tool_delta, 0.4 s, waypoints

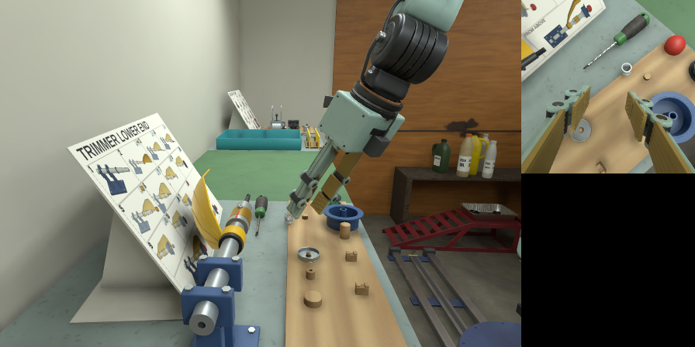R 101 258 649, -39 88 28, 77 14 63, 63. Base. Camera 347, 0 28 96, 100 1 0

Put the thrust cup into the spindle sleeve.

R427470472504531473512 B500500500
